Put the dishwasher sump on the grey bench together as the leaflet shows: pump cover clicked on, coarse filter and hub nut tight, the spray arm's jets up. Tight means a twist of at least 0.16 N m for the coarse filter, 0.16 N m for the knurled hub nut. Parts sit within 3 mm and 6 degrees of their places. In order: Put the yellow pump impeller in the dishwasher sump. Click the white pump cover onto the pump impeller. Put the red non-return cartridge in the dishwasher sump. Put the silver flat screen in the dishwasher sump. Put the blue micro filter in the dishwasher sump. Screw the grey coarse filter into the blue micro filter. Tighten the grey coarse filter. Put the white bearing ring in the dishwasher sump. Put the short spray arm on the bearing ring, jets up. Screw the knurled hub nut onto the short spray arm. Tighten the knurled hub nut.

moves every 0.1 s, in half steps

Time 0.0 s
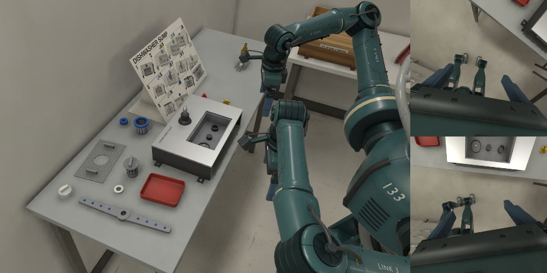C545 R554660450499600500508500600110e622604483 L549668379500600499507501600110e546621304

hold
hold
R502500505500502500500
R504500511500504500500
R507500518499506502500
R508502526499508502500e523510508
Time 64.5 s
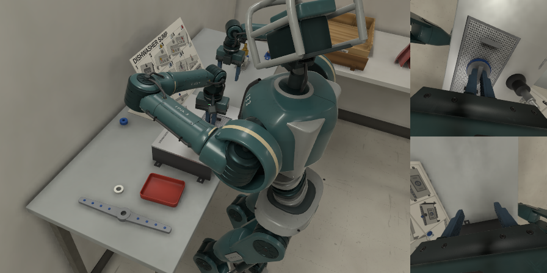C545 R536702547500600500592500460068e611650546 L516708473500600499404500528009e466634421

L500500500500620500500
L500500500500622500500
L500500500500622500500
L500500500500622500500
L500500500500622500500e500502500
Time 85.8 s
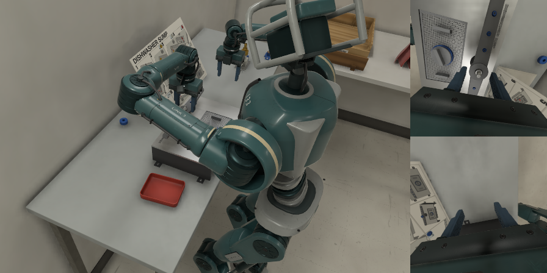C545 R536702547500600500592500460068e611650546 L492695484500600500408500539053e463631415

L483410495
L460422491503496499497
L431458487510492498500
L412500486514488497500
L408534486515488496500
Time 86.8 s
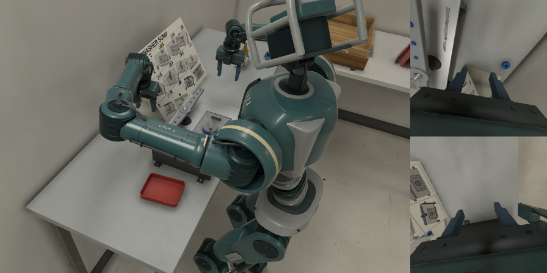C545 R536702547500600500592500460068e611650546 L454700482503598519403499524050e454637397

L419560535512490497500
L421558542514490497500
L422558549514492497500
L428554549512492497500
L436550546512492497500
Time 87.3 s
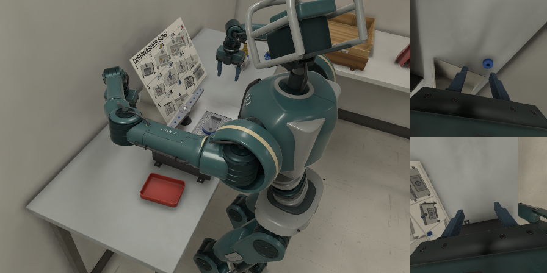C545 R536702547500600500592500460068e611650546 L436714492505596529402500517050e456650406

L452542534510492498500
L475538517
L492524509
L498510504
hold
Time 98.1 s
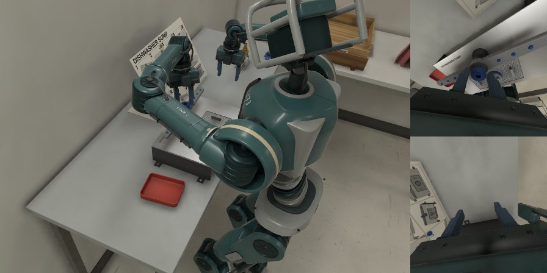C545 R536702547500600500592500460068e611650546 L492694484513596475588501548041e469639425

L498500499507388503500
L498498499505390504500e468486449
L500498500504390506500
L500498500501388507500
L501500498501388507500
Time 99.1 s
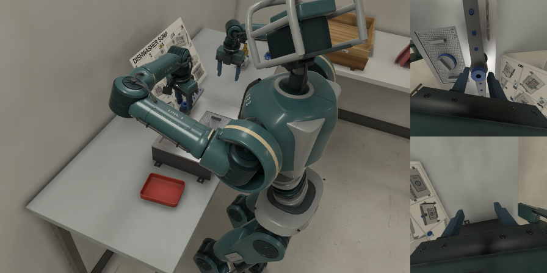C545 R536702547500600500592500460068e611650546 L491694483508599511420500560041e460627408

L503500499492390503500
L503502499493390501500
L501502498493388501500
L503500499492388499500e527466523
L502498501493388497500
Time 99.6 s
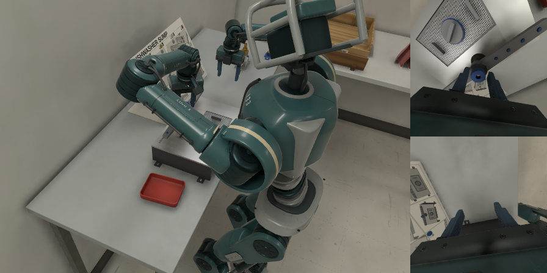C545 R536702547500600500592500460068e611650546 L492694483497600507406500465041e465618412

L502500501493388497500
L502502501493394495500
L502500501494410493500
L502500501496432494460
L502498501497464497500
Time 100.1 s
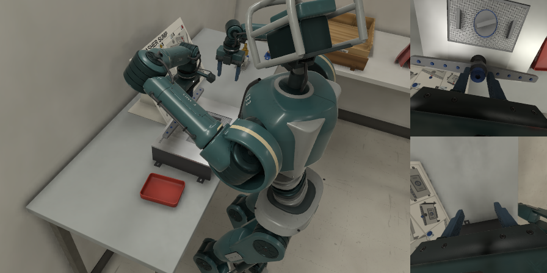C545 R536702547500600500592500460068e611650546 L492694483499600500456500410039e470614416

L502500501498488499500
hold
L500500500500510500500
L498500499500536500500
L499500497500566500500
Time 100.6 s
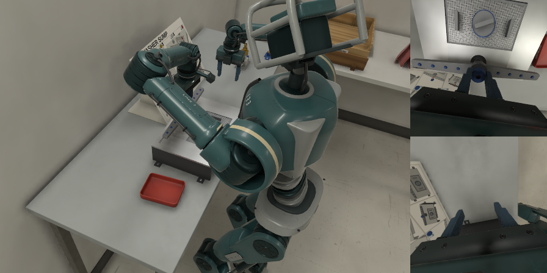C545 R536702547500600500592500460068e611650546 L492694483499600500446499416029e470615416

L498500499500592500500e489516495
L496500498500610500500
L496500498500618500500
L497500501500618500500
L497500501500618500500
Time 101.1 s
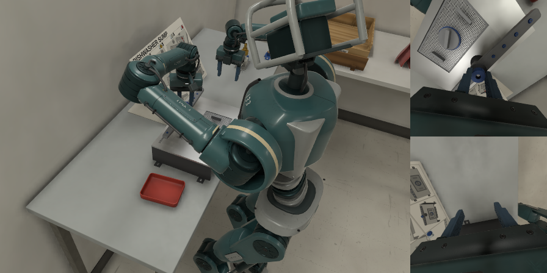C545 R536702547500600500592500460068e611650546 L492694483499600500400499499029e466621414

L497500501500618500500
L499500502500620500500e492518499
L498500504500620500500
L498500504500618500500
L500500504500618500500
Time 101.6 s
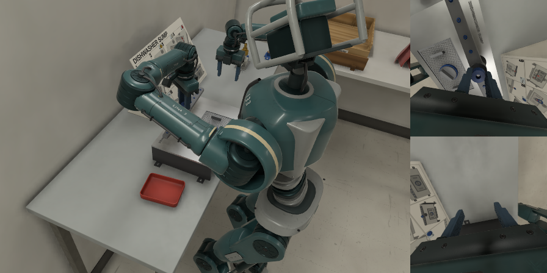C545 R536702547500600500592500460068e611650546 L491694483500600500451500587029e463627414

L501500503500618500500
L501500503500620500500
L503500503500620500500e500510504
L504500502500618500500
L504500502500620500500
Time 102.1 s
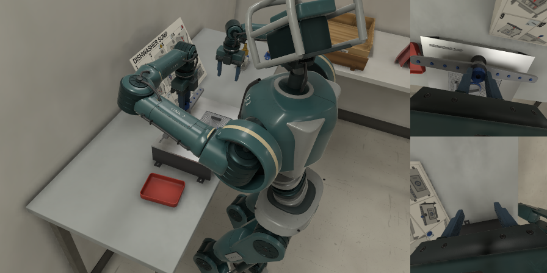C545 R536702547500600500592500460068e611650546 L491694484500600499553501585029e463631415

L504500502500620500500
L504500500500620500500
L503500499500612500500
L503500499500596500500
L503500499500574500500
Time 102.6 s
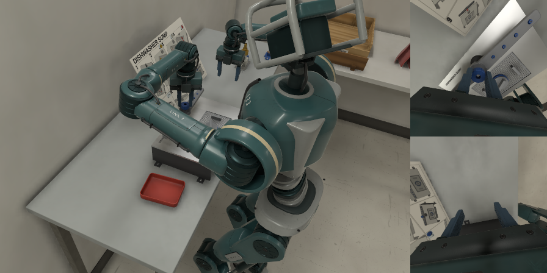C545 R536702547500600500592500460068e611650546 L492694484500600499599500511029e462635416

L501498498500540500500
L501498498500514500500
hold
hold
L499498497500500500511
hold
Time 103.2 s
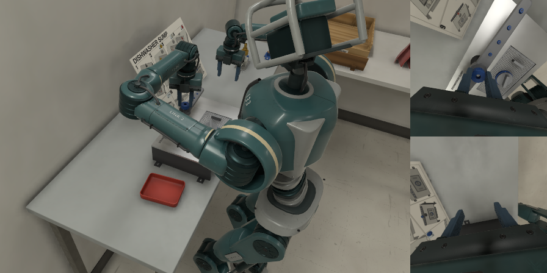C545 R536702547500600500592500460068e611650546 L492694484499600499600501493030e462636416

hold
hold
L500502500500490500500
L500502500500462500500
L500500500500432500500e503486499
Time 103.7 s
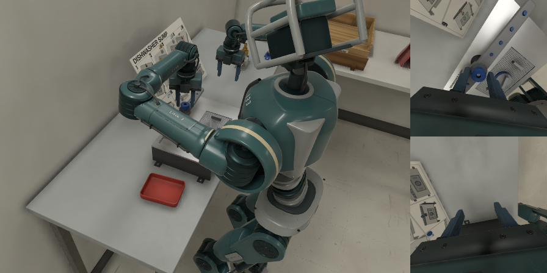C545 R536702547500600500592500460068e611650546 L492694484499600499600501504040e462635415

L498500499500404500500
L498500499500384500500
L498500499501376498500
L498500499501376498500
L497500497500376500500
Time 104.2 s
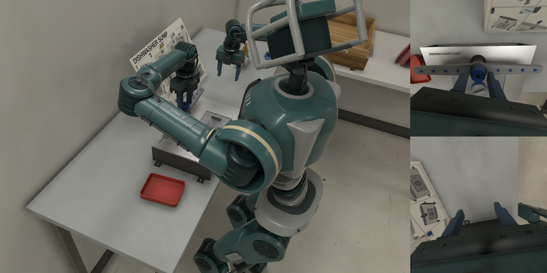C545 R536702547500600500592500460068e611650546 L491694484500600499551500586040e463632415

L499500497500376500500e503478497
L502500496500376500500
R500500500 L502500496500378500500
L502500496500376500500
L501500498500376500500
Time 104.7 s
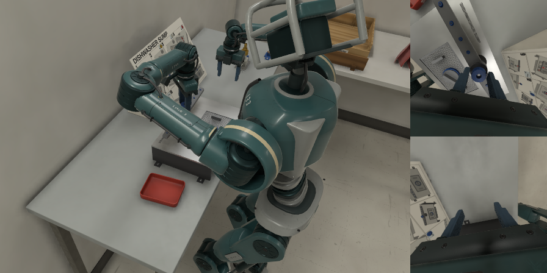C545 R536702547500600500592500460068e611650546 L491694483500600499445500584040e463627414

L503500499500376500500e509474500
L503500499500376500500
L503498499502376501500
L503500499500378500500
L503500499500376500500
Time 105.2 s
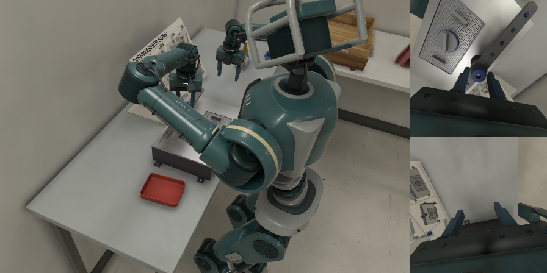C545 R536702547500600500592500460068e611650546 L492694483499600500401499487040e466621414

L502500501500376500500e515472505
L504500502500376500500
L503500503500384500500
L501500503500398500500
L499500502500424500460
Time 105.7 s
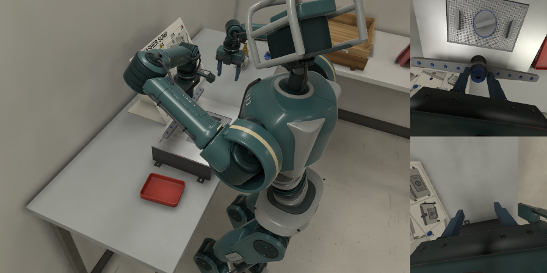C545 R536702547500600500592500460068e611650546 L492694483499600500461499408040e470615416

L500500500500460500500
L500500500500486500500
hold
L501500498500510500500
L501500498500536500500
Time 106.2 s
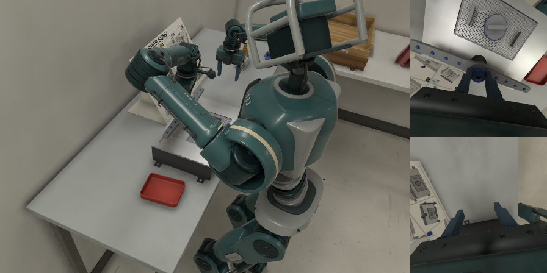C545 R536702547500600500592500460068e611650546 L492694483499600500477500403030e471614416

L499500497500564500500
L499500497500590500500e489516495
L499500497500606500500
L499500497500614500500
L498500499500616500500
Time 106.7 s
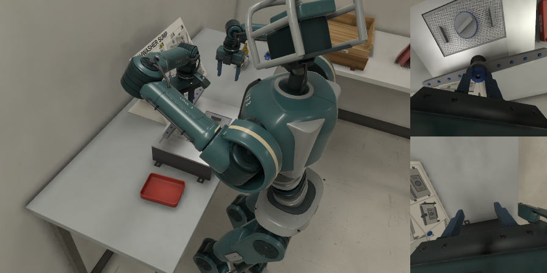C545 R536702547500600500592500460068e611650546 L492694483499600500420499440030e467619415

L498500499500616500500
L497500501500616500500
L497500501500616500500e491516496
L497498501500616500500
L499498502500614500500
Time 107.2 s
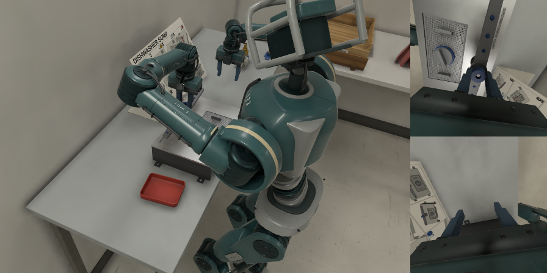C545 R536702547500600500592500460068e611650546 L491695483500600500413500549030e464624414

L499498502500614500500
L499498502500616500500
L501498503500616500500
L501498503501616498500
L501498503501616498500e497512501
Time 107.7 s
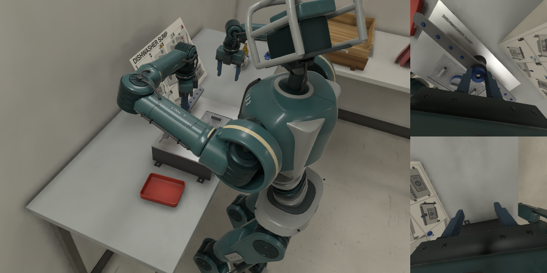C545 R536702547500600500592500460068e611650546 L491695483500600499487501599030e463630414

L501498503500614500500
L502498501500616500500
L502498501500616500500
L502498501500616500500
L503498499500616500500
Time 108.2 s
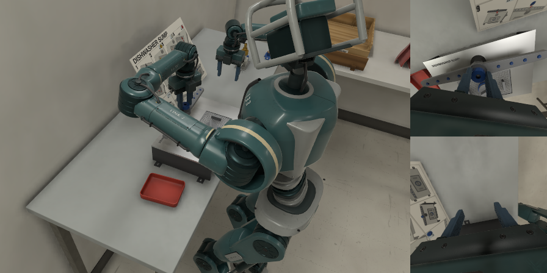C545 R536702547500600500592500460068e611650546 L491695484500600499584500553030e462634415

L503498499500610500500
L503498499500594500500e501502503
L501498498500572500500
L501498498500540500500
hold
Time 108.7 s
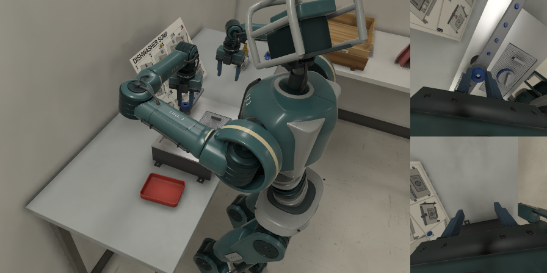C545 R536702547500600500592500460068e611650546 L492695484500600499599500485030e462636416

hold
L499498497499500502511
hold
hold
hold
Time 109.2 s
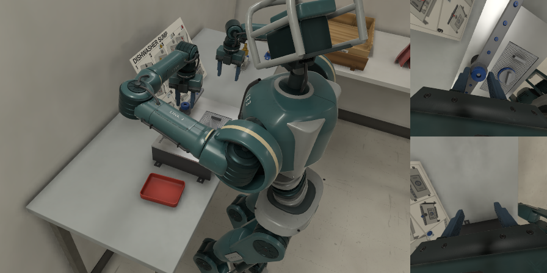C545 R536702547500600500592500460068e611650546 L492694484499600499598501483041e462635415

L502500501500498500500
L500500500500478500500
L499500502501448498500
L497500501501416498500
L498500499500392500500
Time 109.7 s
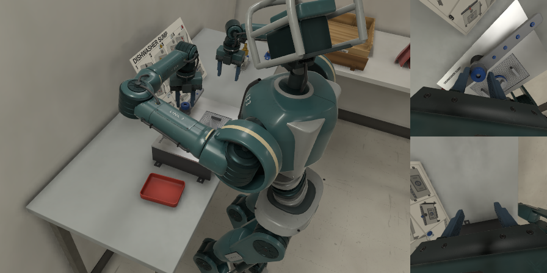C545 R536702547500600500592500460068e611650546 L491694484500600499596500526041e462635415

L496500498500380500500
L498500499500378500500e502482496
L499500497500378500500
L499500497500378500500
L499500497501378498500
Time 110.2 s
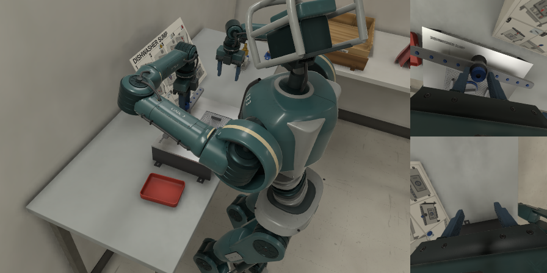C545 R536702547500600500592500460068e611650546 L491695484500600499531501595041e463631415

L499500497501376498500
L502500496500376500500e505478498
L502500496500378500500
L503500499500378500500
L501500498500378500500
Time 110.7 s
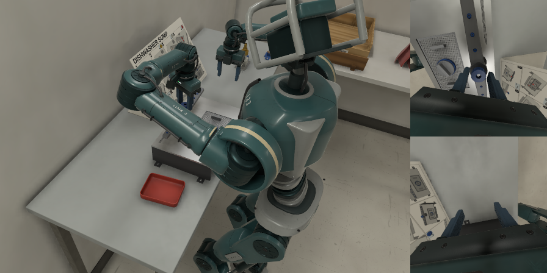C545 R536702547500600500592500460068e611650546 L491695483500600500429500570041e464627414

L503500499500376500500
L503500499500376500500e511472500
L503500499500376500500
L504500500500378500500
L504500500500378500500
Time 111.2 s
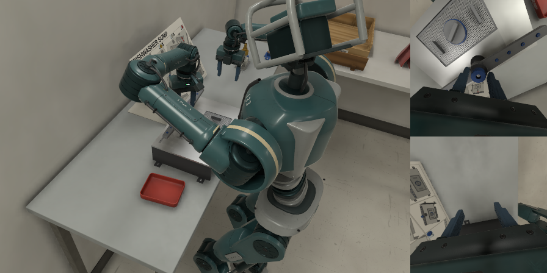C545 R536702547500600500592500460068e611650546 L492695483499600500410499457041e466620415

L502500501500378500500
L502500501500390500500
L501500503500410500460e517476505
L501500503500442500500
hold
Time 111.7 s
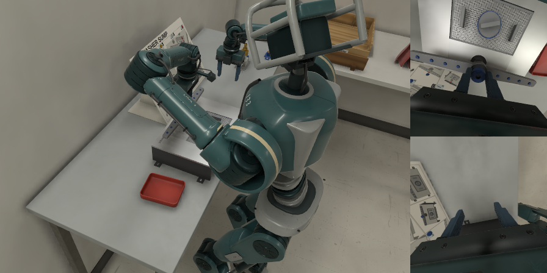C545 R536702547500600500592500460068e611650546 L492695483499600500465499406031e470615416

hold
hold
L498500499500520500500
L499500497500548500500
L499500497500578500500
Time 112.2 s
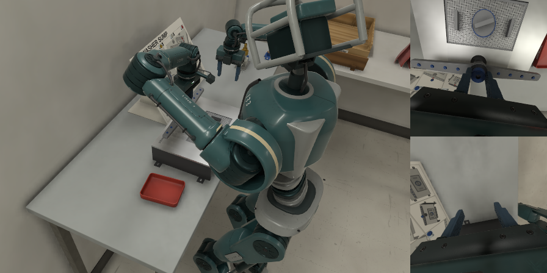C545 R536702547500600500592500460068e611650546 L492695483499600500445499416031e469616416

L499500497500600500500
L496500498500610500500
L496500498500614500500
L497500501500614500500
L497500501500616500500e490518498
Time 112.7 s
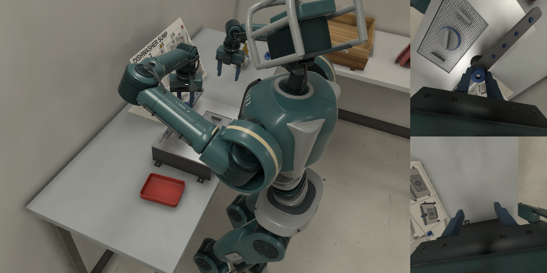C545 R536702547500600500592500460068e611650546 L492695483500600500400500490031e465623414

L497498501500614500500
L497498501500614500500
L499498502500614500500
L499498502500616500500
L501498503500614500500
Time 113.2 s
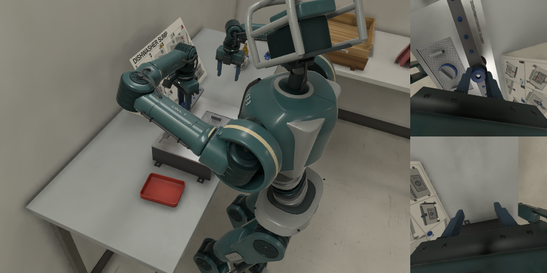C545 R536702547500600500592500460068e611650546 L491695483500600500449500586031e463628414

L501498503500614500500e498514504
L501498503500616500500
L501498503500614500500
L503498503500614500500
L504498502500614500500
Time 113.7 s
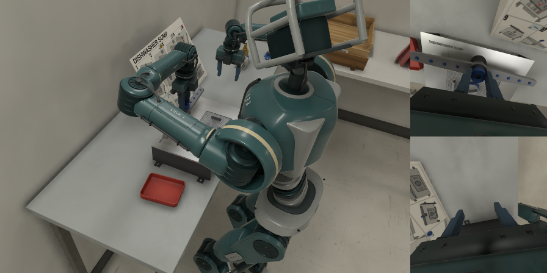C545 R536702547500600500592500460068e611650546 L491695484500600499538501593031e462632415

L504498502500616500500e501504503
L504498502500616500500
L503498499500602500500
L503498499500584500500
L501498498500554500500
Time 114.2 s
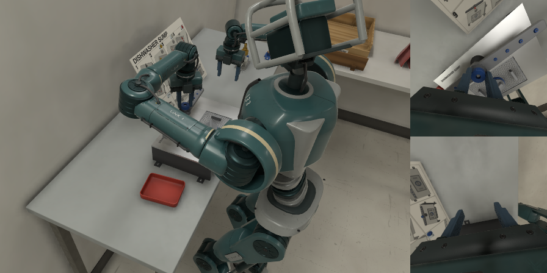C545 R536702547500600500592500460068e611650546 L491695484500600499598500520031e462635416

L501498498500526500500
hold
hold
L501498498500500500510
hold
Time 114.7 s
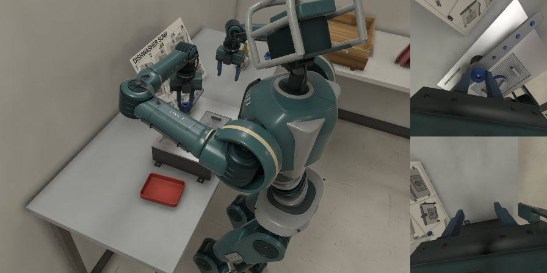C545 R536702547500600500592500460068e611650546 L492695484500600499599500515036e462635416

hold
hold
L498500499500500500539
L500480489
L501452477500496500500
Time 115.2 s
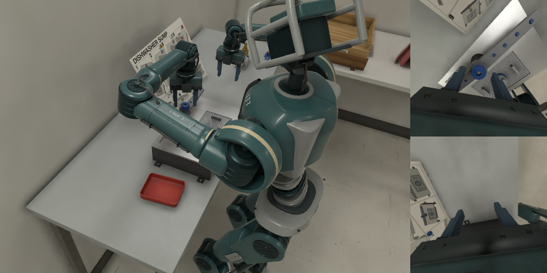C545 R536702547500600500592500460068e611650546 L492692483500600499599500515063e462634415

L504434451500490500500
L504432425500486500500
L504440421500486500500
L505452434500486500500
L504472460498490499500
